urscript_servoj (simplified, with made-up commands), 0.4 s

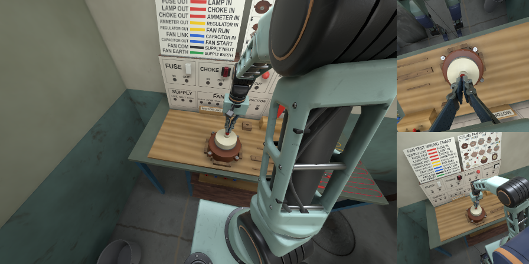R joints -31 18 -23 114 9 50 3, 443 82 218, 0 0 -100, -1 100 0, 3. Torso joints 451. Base. Camera -6 149 722, 61 12 -78, 19 -98 0
servoj([-0.5432, 0.3103, -0.3995, 1.9960, 0.1504, 0.8668, 0.0576])
rq_move(249)
set_torso([0.451])
set_base([0.000, 0.000, 0.0000])

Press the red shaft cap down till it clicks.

servoj([-0.5332, 0.3370, -0.3904, 2.0109, 0.1654, 0.8287, 0.0446])
rq_move(245)
set_base([0.000, 0.000, -0.0001])
